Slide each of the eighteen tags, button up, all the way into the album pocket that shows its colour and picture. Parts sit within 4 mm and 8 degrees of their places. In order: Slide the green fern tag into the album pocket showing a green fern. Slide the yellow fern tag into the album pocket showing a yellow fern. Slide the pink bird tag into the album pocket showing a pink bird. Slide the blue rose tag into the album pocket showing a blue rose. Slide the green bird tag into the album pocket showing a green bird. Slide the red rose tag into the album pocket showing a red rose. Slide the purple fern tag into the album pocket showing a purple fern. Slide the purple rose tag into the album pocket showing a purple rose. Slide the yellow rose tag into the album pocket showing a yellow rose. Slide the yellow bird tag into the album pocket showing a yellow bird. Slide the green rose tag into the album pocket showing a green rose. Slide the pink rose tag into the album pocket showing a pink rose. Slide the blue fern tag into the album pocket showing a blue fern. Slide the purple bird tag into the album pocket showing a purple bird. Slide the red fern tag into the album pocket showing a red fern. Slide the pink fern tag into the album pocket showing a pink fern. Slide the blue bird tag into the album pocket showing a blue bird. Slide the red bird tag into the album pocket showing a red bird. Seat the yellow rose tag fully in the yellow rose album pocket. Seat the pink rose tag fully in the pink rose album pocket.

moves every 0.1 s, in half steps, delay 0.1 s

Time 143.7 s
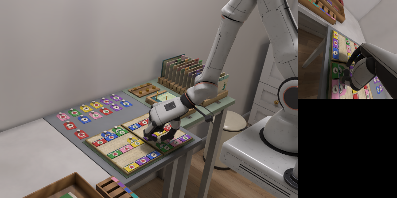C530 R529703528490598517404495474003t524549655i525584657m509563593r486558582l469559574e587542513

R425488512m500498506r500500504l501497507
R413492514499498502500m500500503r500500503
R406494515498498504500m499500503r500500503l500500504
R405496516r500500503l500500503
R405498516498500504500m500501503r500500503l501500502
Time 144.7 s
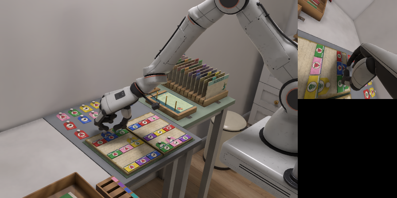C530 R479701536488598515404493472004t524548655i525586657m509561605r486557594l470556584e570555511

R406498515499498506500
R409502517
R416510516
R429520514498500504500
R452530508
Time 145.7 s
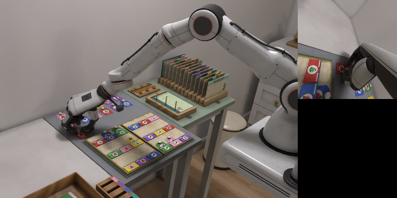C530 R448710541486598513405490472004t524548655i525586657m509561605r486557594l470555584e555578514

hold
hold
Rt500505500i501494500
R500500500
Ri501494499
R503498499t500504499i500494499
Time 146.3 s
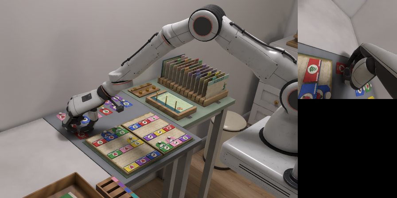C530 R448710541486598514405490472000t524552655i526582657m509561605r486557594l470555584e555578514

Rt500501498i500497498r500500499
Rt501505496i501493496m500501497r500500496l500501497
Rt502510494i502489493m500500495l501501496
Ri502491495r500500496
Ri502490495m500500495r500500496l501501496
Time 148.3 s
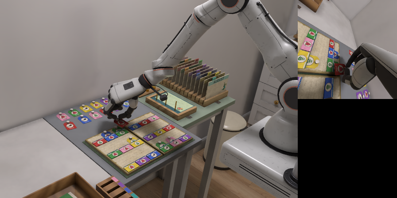C530 R489699555481597517406487468000t524553655i526579657m509564589r486561580l469560572e576556522

R601500532501498498500
R600500534501498498500
R600502534500498500500
R599506531500498500500
R583512527501498498500
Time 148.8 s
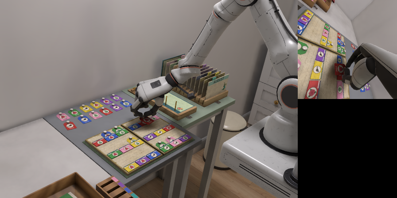C530 R515699564479596517407486467000t524553655i526579657m509564589r486561580l469560572e589552528

R559518521501498498500
R535522510
R518520505t501510495i502490495
R506512501t501507497i501494497m500500499l500500499
Rt501505498i501495498
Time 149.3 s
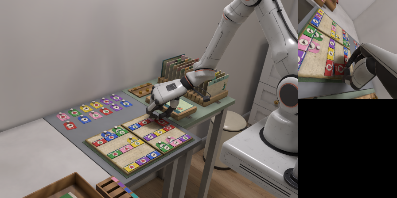C530 R529704568479596518407486465000t524553655i526579657m509564589r486561580l469560572e595554534

hold
Rl501500500
hold
hold
R501498503499514506500
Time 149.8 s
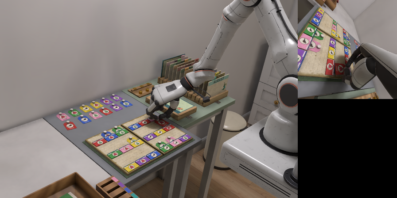C530 R529705569480596518407487465000t524553654i526579657m509564588r486561579l469560572e595554534

R501500507497526510500
R503502506499520506500t500505497i501494497
R504504502t500507497i501493496m500500501
R504504497t501508497i502492496
R507502492t501504499i501496498
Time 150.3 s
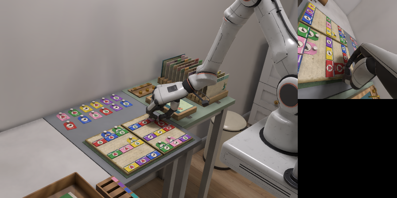C530 R529705570478596519404482478000t524555653i526576656m509564588r486561579l469560572e595554535

R511500488498500499500t501503499i501496499
R514498487t501505498i501494498
R509498491t501506498i501493497
Rt501508497i501492496
Rt501510496i501491495
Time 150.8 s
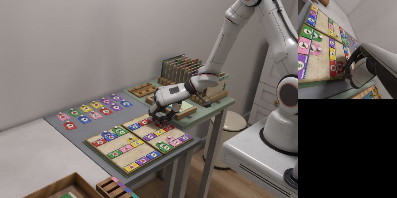C530 R531706568478596518404483478000t525557653i527574656m509564589r486561579l469560572e595554535

Rt501509496l500500501
Rt501503497i501497497m500498504r500498503l500500503
R503496499t500494500i499507500m500499506r500495507l502496506
Rt500490501i499512501m499499514r500496512l501497508
R501494498l500498505
R501486498i499506501l500499502
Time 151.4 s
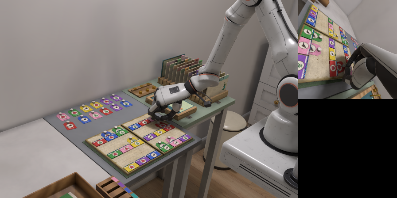C530 R531706568478596518404483478000t525553653i526580656m509562597r486557587l470556578e596553535

R499482493497496496500m500500503r500500503l501500502
R496484482498494492500l501500502
R493494476497492489500l501500502
R494510481496492491500l500500503
R499522490497494494500
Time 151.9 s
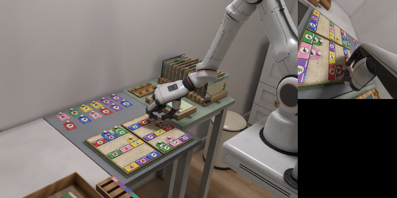C530 R530703564483597516404487474005t524548654i525587657m509562605r486557594l470556582e595550531

R502520496l500500502
R501510498t500501500
R501502498500500500500
hold
hold
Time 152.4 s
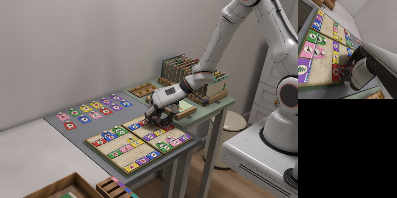C530 R530707563485598514405490472005t524548654i525587657m509562605r486557594l470556585e593553533

hold
Rt500503501i500497500
R502498501t500504501i501496500
Rt500504500i501496500
Rt500504500i501496500
Ri500496500
Rt500503500i500496500
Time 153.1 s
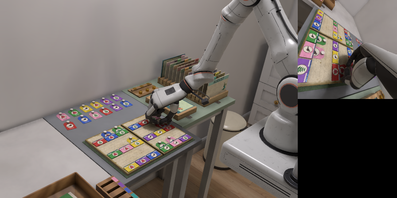C530 R530707563485598514405490472000t525553655i526582657m509562605r486557594l470556585e593553533

Rt500500499i500499499
Rt501504496i501495496m500500498r500501497l501500498
Rt501509494i501491494m500500495r500500496l501500496
Rt502511494i502489494r500500496
R502498501500504500500m500500495r500500496l501501496
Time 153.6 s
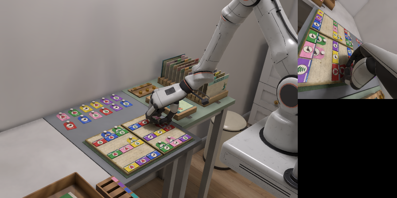C530 R530707563485598514405490472000t524553654i526581656m509562603r486557591l470556583e593553533

R504498505500516500500m500500496r500500496l501501496
R508496507501528503500t501510495i501491495m500500496r500501496
R510496507501532503500t501511495i501490495m500500496r500501496l500501497
R511498506502530501500t501512494i501489494m500500496r499501496l500501497
R509498500m500500496r499501496l500501497
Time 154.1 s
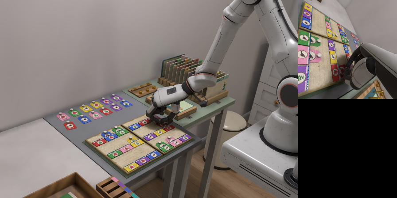C530 R532707565488598516401489492000t524553654i526581657m509562595r486557584l470558576e593551531

R510500494m500500496l500501497
R509498491t502511495i502489495m500501497r500502498
R510498490500502500500t501508496i501493496m500501497r500502498l500501498
R509498491t501505498i501495498m500502498
R508498493r499502498
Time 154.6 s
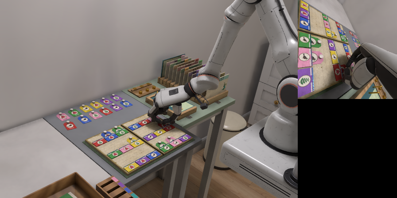C530 R534707564489598517401489497000t524553655i526581657m509563589r486559580l469559573e594550530

R505498496
hold
hold
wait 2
R501500498
hold
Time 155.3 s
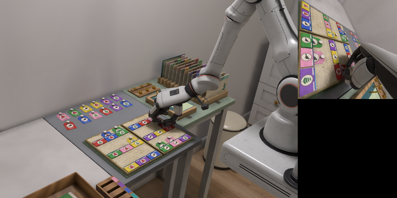C530 R535707563489598518401489497000t524553655i526581657m509564588r485561579l469560572e594550529

R501498498
hold
hold
hold
R501496498t500502499i500498499
Rt500499500i500501500
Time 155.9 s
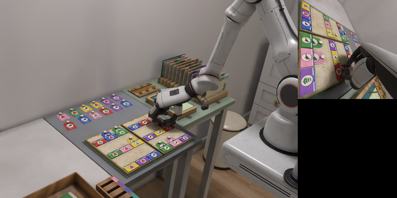C530 R535707563489598518401489497000t524553655i526581657m509564588r485561579l469560572e594550529

R501494498
R498488504502498501500t500498500i500502500
R493480510504494502500t500496500i499504500m500498506r500498505l501498504
R479476523507486504500m500497510l500498504
R464478537513480505500m500498512r500498510l501497508
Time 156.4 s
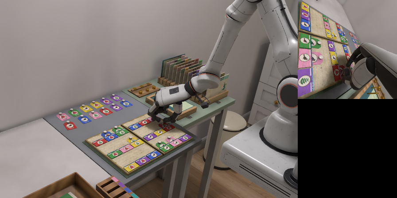C530 R533704564488597519401488495001t524551655i526583657m509563590r485560580l469559573e595548528

R448484554517474507500m500497506r500499507l500499505
R438492564518470510500m500499504r500500505l501500504
R434496571519470511500m500500503r500500503l501500502
R434498571519470511500m500502504r500500503l501500502
R434498571519470511500m500501502l500500502
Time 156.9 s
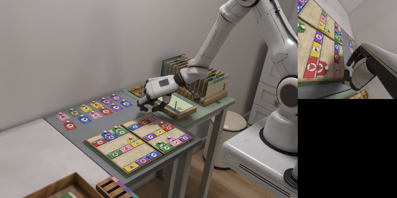C530 R518701580476593528406485469003t524548655i525585657m509560602r486558590l469557581e592555534

R434500571518470512500m500501502r500499502l500500502
R434500571518470512500m500501502
R433500573521470511500l501499501
R436498572521470511500l501499501
R437498570519470511500
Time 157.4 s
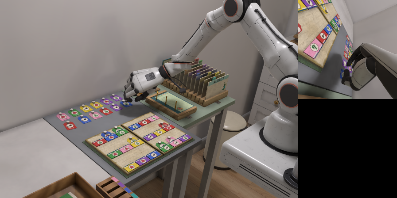C530 R498701600459584535421485441004t524548655i525586657m509561605r486557594l469556584e586571544

R441500566518472510500
R444502561517476511500
R451506553515480510500
R460512544514482508500
R469516536512484507500
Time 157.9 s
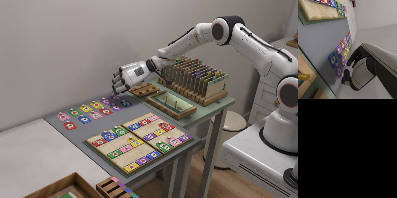C530 R481701617443575534440491421004t524548655i525586657m509562605r486557594l470555584e581596551

R479520525508490507500
R488522514504494505500
R495514504
hold
hold
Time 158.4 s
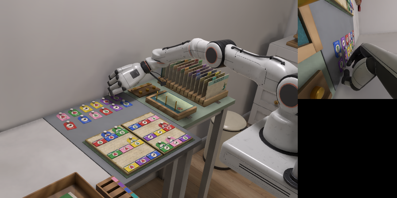C530 R475706623438571533448493415004t524548655i525586657m509562605r486557594l470555584e580617553

hold
R501498498502500501500
R500502500
R500510500
R500514500
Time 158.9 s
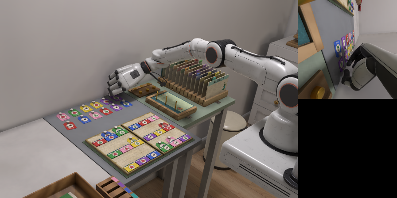C530 R475706623437570533448494415004t524548655i525585657m509562605r486557594l470555584e580617553

R500508500
R500502500
hold
hold
hold
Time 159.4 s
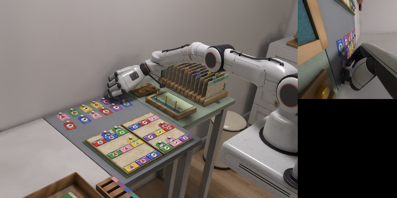C530 R475709624437570533448494415004t524548655i525586657m509562605r486557594l470555584e580622552

Rt500504500i501495500
R504498497t500505500i501494500
Ri501494500
Rt500503500i500494499
R501498498t500499500i500498499
Rt501503498i501495497m500500498r500501498l500500498
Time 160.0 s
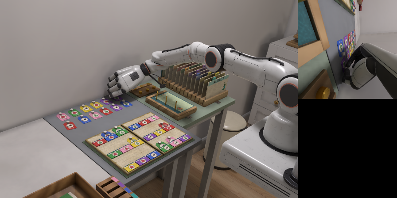C530 R475709624437570533448494415000t524553655i526579658m509562605r486557594l470555584e580621552

Rt502507495i502492495m500499495r500500496l501501496
Rt501507496i501493496r500500496
R504496497t501509496i501492496m500500495r500500496l501501496
R504488497m500500495r500500496l501501497
R506476494r500501496l501501497
R512464486m500500496r500501496l500501497
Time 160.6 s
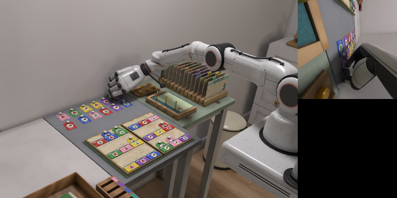C530 R475708623437570533448494415000t524552654i526579657m509561598r486557588l470557579e580620553

R522460476502502501500m500500496r500501496l500501497
R535464465t501510495i502490495m500500496r500501496l500501497
R543476455500500500500t501512494i502489494m500501496r500501496l500501497
R553484445
R563492434499500502500t502512494m500502498r499502498l500501498
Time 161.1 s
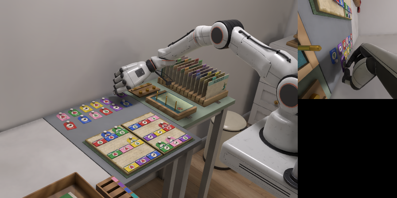C530 R482700616437569535447495416000t524552655i526579657m510562592r486559582l469559574e582595552

R569496428m500502498
R572500423500500500500r499502499
R573500424502500501500
R574502422
R572500426
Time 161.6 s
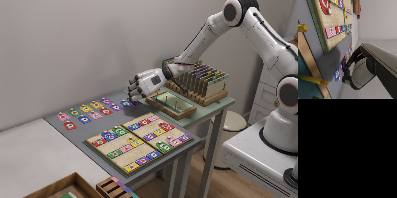C530 R501699597437568537446495416000t525552655i526579657m509564589r485561580l469560572e589573547

R573502424499500502500
R573502424
R571502425500500500500
R571500425500500500500
R573500424
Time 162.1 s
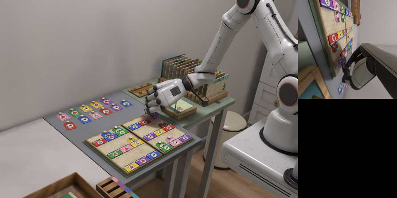C530 R520699577436566539445495417000t525552655i526579657m509564589r485561580l469560572e597561542

R573500424500500500500
R573502424502500501500
R563508434
R548514449
R533520465
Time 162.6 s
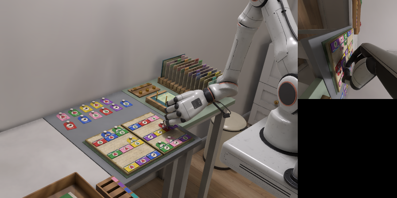C530 R540700557435565540445496417000t525552655i526579657m509564589r485561580l469560572e605555540

R518522483
R507516495
R501508498
hold
hold
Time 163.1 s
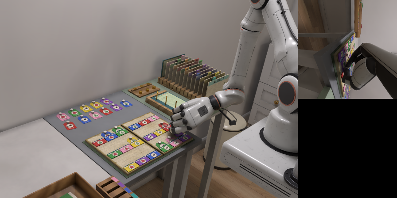C530 R544704552435565540445496417000t525552655i526579657m509564589r485561580l469560572e606558543

hold
R501502498503494499500
R503504499505490496500
R506504497505492496500
R508500493
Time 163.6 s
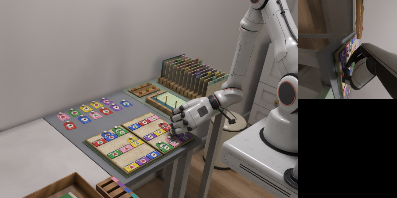C530 R545705552435566538449499414000t525552655i526579657m509564589r485561580l469560572e606558543

R511500488498500499500
R512500486
R515500485497500496500
R515500485497500496500
R515500485497500496500
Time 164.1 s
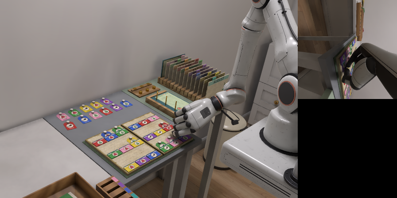C530 R548705549436567537449499414000t525552655i526579657m509564589r485561580l469560572e607557543

R512500486496500498500
R507498492
R505500496498500499500
hold
hold
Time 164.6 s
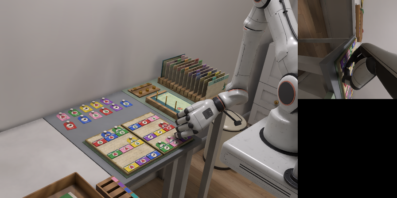C530 R550706547437569536449498414000t525552655i526579657m509564589r485561580l469560572e608556542

R502498496
hold
Rt501510496i502491496
Rt500503499i500497499
R502496496t500499500i500501500
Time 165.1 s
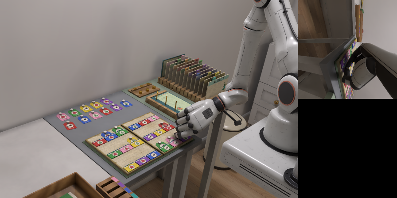C530 R550706547437569535449498414000t525552655i526579657m509564589r485561580l469560572e608556542

Rt500498500i500502500
R500494500t501498500i500503500
R495488504t500496500i499505500m500499505r500499502l501498503
R489480508t500498500m500498510r500499505l500498505
R473478520m500497511r500498505l501497508
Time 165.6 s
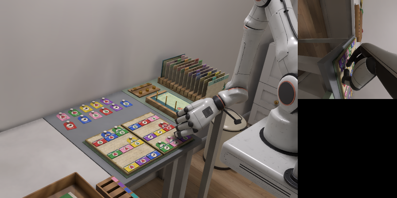C530 R549704547437569535449498414003t525549655i525583657m509563592r486560581l469558574e608555541

R456480535m500498506r500498509
R437488550500500500500m499499505l500500504
R426492557r500499507l501500502
R422496560499500502500m500500503r500500503l501500502
R421498562499502502500m500501502r500500502l501500502
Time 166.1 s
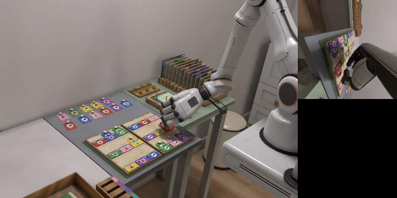C530 R533700559437570535449498414003t524549655i525585657m509560602r486557592l469556581e602554538

R422500560m500501502r500500501l500500502
R419498561499500502500m500501502
R421496562499500502500m500501502l501499501
R424498561l501499501
R422498560
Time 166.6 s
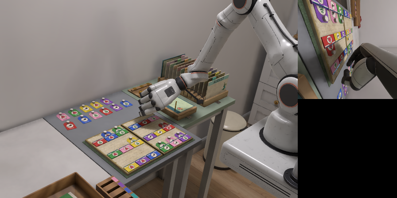C530 R511700576438570534449496414003t524549655i525585657m509561605r486557594l470556584e592562540

R421498562499502502500
R424498561
R424498561
R424498561
R423498563499502502500
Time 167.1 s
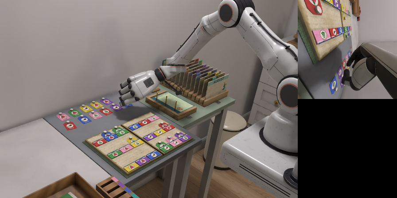C530 R489700593438571534448495415003t525549655i525585657m509562605r486557594l470555584e583575544

R423500563
R424502561
R432512554
R443520546
R462530532
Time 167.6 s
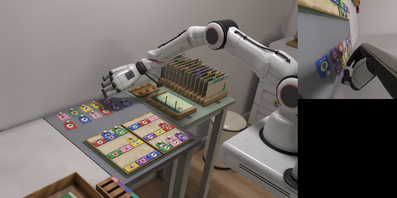C530 R468702609438571533448494415003t524549655i525585657m509562605r486557594l470555584e576597548

R479532518
R493528508
R500518504
R502508501
hold
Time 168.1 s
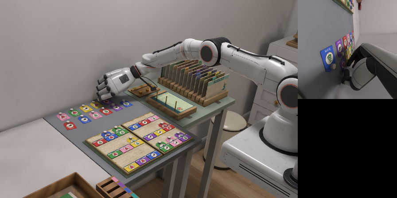C530 R464708612437570533448494415003t524549655i525585657m509562605r486557594l470555584e574614548

R503500499
hold
Rt500502500i501497500
R503498499t500505500i501494500
R504500500
Rt500504500i501494500
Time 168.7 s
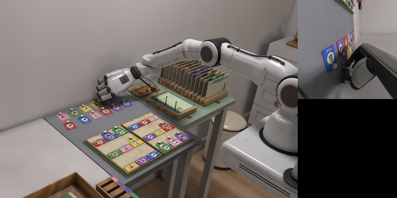C530 R464709613437570534448494415000t525551655i526582657m509562605r486557594l470555584e574614548

Rt500499500i500498499
Rt501502498i501495497m500500499r500500499l500500499
Ri500496497m500500496r500500497l500501497
Rt501504498r500500496
Rt501505498i501496498m500500495r500500496l501501496
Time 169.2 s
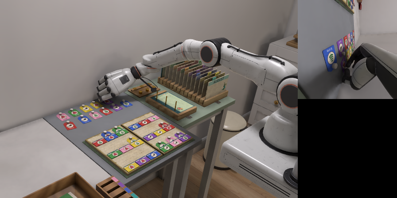C530 R464709613437570534447494415000t524552654i526579657m509562603r486557592l469556582e574614549

Rt501506498i501495498m500500495r500500496l501501497
Rr500500496l501501497
R502492496t501507497i501494497m500500496r500501496l501501497
R502482496i501493497m500500496r500501496l500501497
R504468489t501506497i501494497m500500496r500501496l500501497
